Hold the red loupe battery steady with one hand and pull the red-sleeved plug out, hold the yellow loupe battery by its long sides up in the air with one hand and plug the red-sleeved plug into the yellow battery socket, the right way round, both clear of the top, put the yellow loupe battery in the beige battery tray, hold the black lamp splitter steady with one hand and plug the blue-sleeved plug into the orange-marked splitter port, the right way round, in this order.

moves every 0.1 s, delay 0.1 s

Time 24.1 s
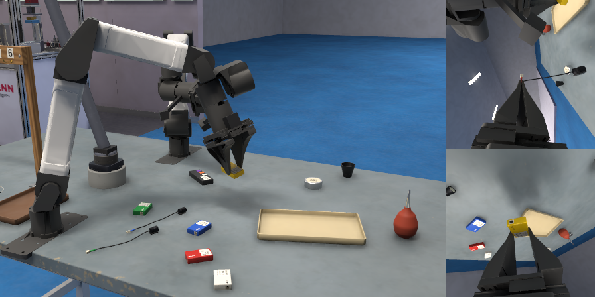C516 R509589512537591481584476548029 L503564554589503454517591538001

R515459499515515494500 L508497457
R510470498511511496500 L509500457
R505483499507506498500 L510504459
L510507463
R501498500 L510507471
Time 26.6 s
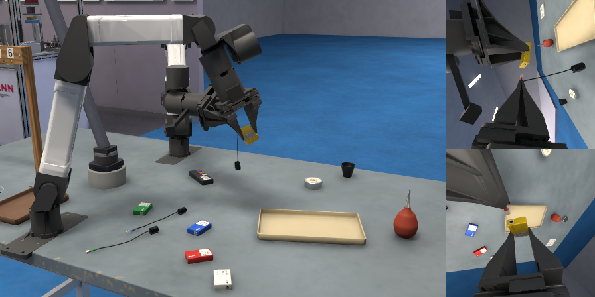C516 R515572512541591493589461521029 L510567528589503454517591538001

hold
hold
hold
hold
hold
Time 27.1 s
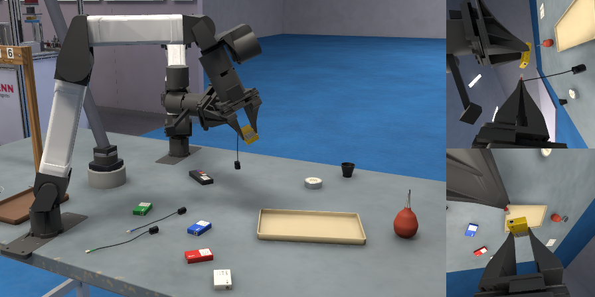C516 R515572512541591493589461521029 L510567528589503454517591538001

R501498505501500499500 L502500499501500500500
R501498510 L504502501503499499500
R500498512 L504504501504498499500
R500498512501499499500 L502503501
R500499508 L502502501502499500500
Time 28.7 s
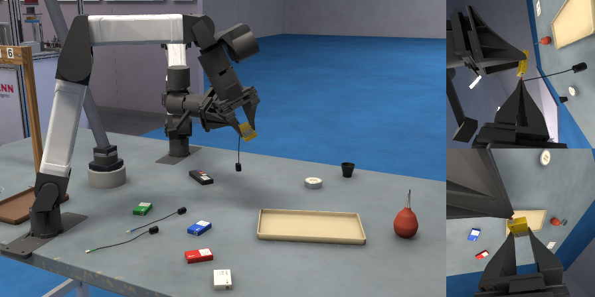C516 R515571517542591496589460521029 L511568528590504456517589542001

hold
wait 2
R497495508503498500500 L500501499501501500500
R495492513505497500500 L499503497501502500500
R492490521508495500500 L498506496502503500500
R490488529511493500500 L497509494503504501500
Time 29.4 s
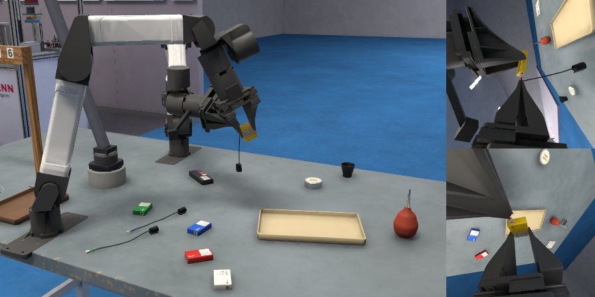C516 R515571517542591496589460521029 L511568528589505455517589543001

R487485538514491501500 L495512493504505501500
R484483546516489501500 L494515491506506501500
R483482547517488501500 L494516492
L495516492506506502500
hold
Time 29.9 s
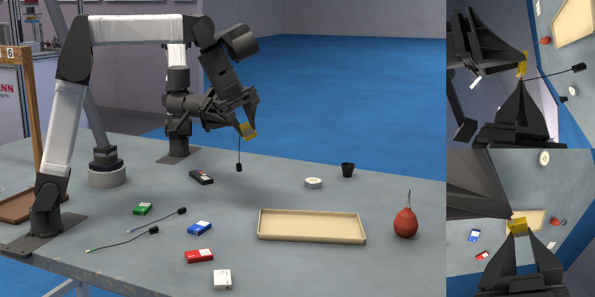C516 R514571518542591497589460521029 L510568528589504455517589543001

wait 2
R488487538513490501500 L495512494505505501500
R492492530510493501500 L497507496503504500500
R495495522507495500500 L499505498502502500500
R497498514504496500500 L499503498501501500500
R499500506502498500500 L500500500501500500500
R500502499499500500500 L501498502500499500500
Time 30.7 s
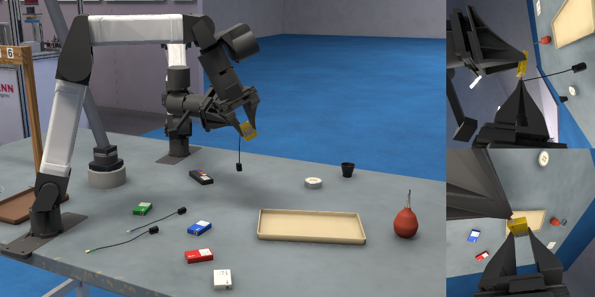C516 R515571518542591496589459521029 L511568529589504456517589542001

R500502499
R499501501
hold
hold
R498501502500498501500 L501497501499500500500
R497501502500497501500 L502497501498500500500
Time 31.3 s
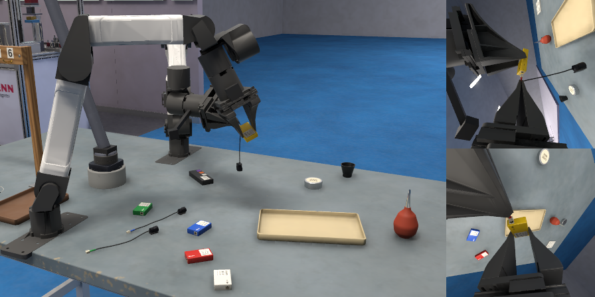C516 R515571517542590495589460521029 L511568529590504456516589543001

R497501502500497501500 L502497500498499500500
R498501500500497501500 L502498501498499501500
R498501500
hold
hold
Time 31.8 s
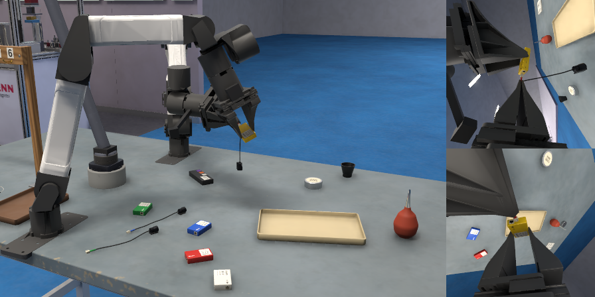C516 R514572517541591496589461525029 L511568529590504457516590541001

hold
hold
L502499500
L502499501500500500500
L501500501
R499500501501499500500 L501500500
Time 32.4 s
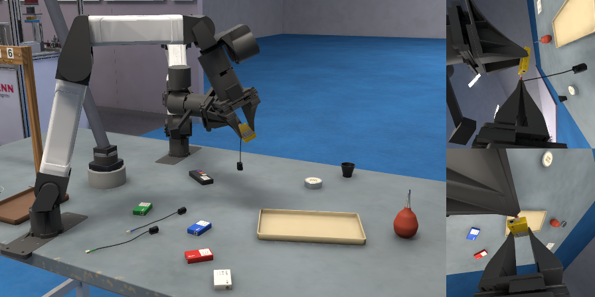C516 R514572517541591496589461525029 L512568529590504457516590542001

R499500503 L501501501501499500500
R498500506501499500500 L501501501
R499499504 L502501501
R499499504501499500500
hold
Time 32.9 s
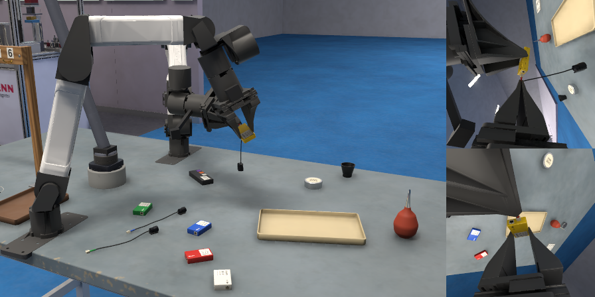C516 R514572518541591496589461525029 L512568530590505458515589543001

hold
hold
R500499499500500500500 L499499498499501500500
R501499495 L497498497
R501498500501500499500 L498499498500501500500
R502497503502501499500 L498501498
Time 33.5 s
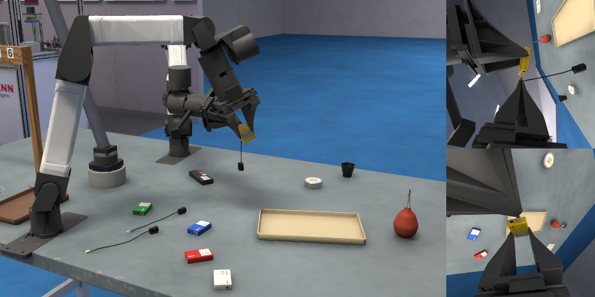C516 R514572517541591496589461525029 L511568529590505457516589542001

R502497504502501499500 L500501498501501500500
R501497503502500499500 L501501499
R501497504
L499501499501501500500
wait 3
R502498500501500499500 L498500498500501500500
R503498496500500499500 L497499497499502500500
R502497500501500499500 L498500498500501500500
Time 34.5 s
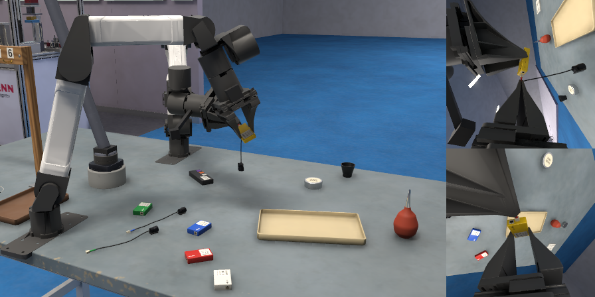C516 R514572517541591496589461524029 L511568529590505456516589542001

R502496503502500499500 L499502499501501500500
R501497505502500499500 L500502500502500500500
R501497504 L500502500
R501498505502500499500 L501502501
hold
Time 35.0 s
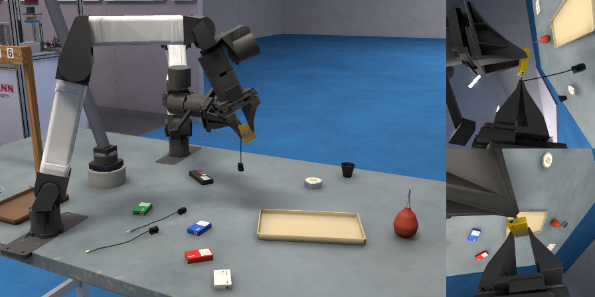C516 R514572518541591497589461523029 L512568529590505457516589543001

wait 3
R498494510504498499500 L499505499502501500500
R496490515506497499500 L498508498503502500500
R493488522508495499500 L499510497504503501500
R489486530511493500500 L497513495505504501500
R485483539514490500500 L494516492507505501500
R482481547517488501500 L494519491508506502500
R481481549518488501500
hold
hold
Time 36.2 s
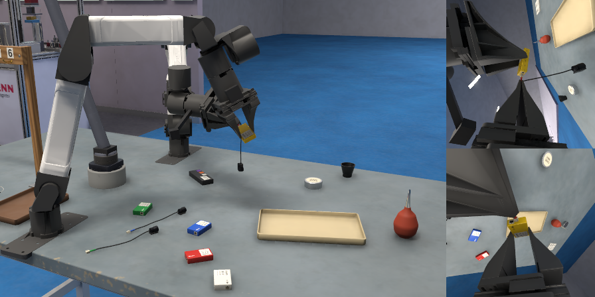C516 R514572518541591498589461522029 L511569529590505456516589543001

hold
R484478549517487499500 L496518493506505502500
R487477550516487498500 L499518494505504503500
R488477550516486497500 L500518494504504503500
R488477550516486497500 L500518494504504503500
R487478550
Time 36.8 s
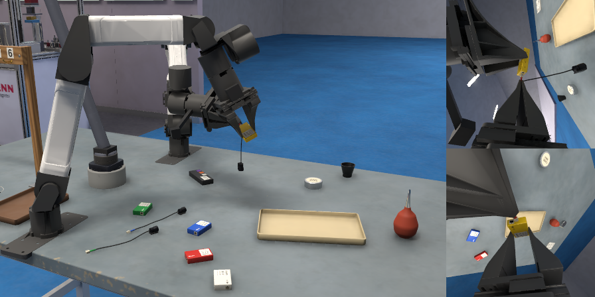C516 R515571519543590497588459523029 L512568529591505458514590541001

hold
L496520492
hold
hold
hold
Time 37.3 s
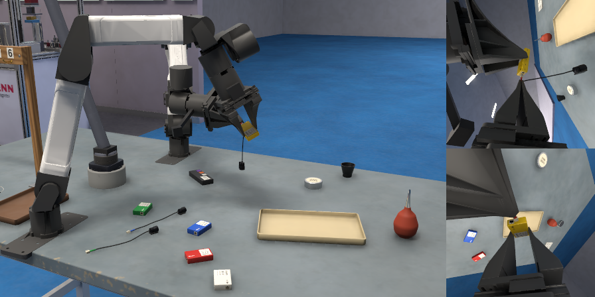C516 R516571519544590497588458524029 L513568530591505459514591540001

hold
hold
hold
R481481547518487502500 L492521490509507502500
R478482546518487503500 L488521488510509501500
R476482545519488504500 L487522488511510500500
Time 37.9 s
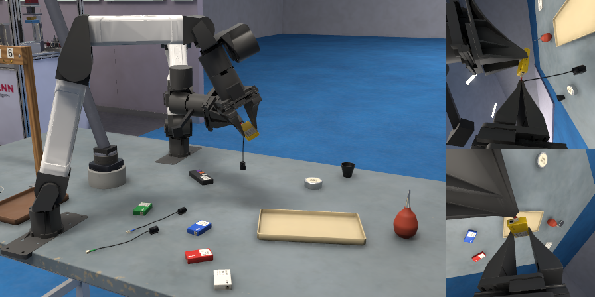C516 R515571519544590497588458523029 L513568529591505458514591540001

R475483544519488505500 L487522488511510500500
R474483544519488505500 L486522487512510500500
R474482544518488505500 L486522488511510500500
R477482544 L488522489510509500500
hold
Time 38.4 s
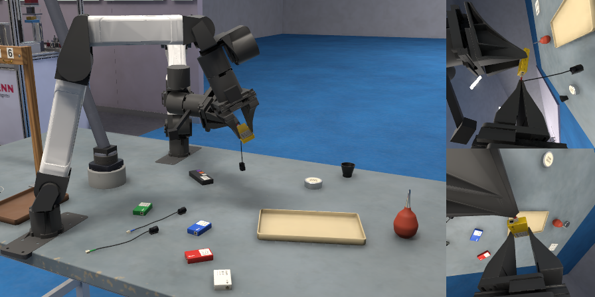C516 R513572518539592499590462522029 L510568528589505455518588545001

hold
hold
hold
hold
hold
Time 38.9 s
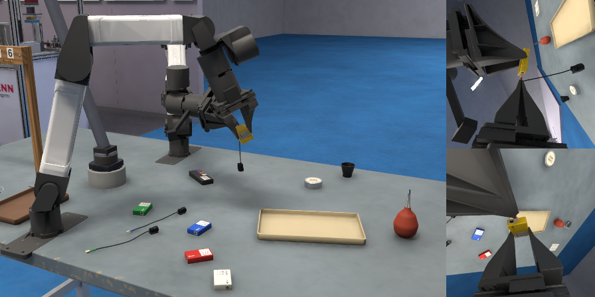C516 R512572517538592498590463522029 L510568528589505454519587545001

hold
hold
hold
hold
R482477552519487500500 L494522491507507503500
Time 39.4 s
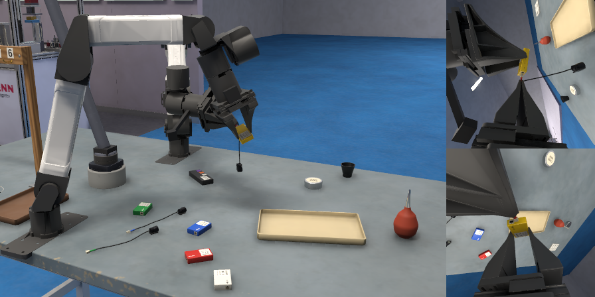C516 R512572517538592498590463522029 L510568528589505454519587545001

R484475558520485499500 L497523492506506504500
R487475559519485497500 L499523493505505504500
R489474560518484496500 L501522495505504504500
R489474561518484496500 L501522495505504504500
R487474561519484496500 L501523495505504504500
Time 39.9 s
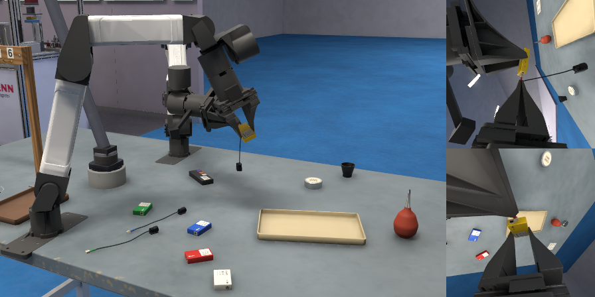C516 R514571518542591498589460523029 L512568529590505457515590541001

R487475561519483496500 L501523495505504505500
R486476560519483497500 L501523495506504505500
R483477559
R481478557519484500500
L495526492510507502500
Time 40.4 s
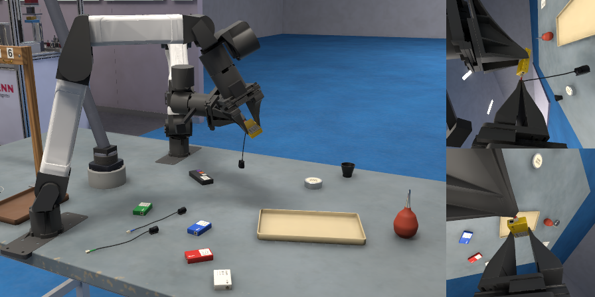C516 R517570520547588497586455524029 L515567530592505461510593535001

hold
hold
hold
hold
hold
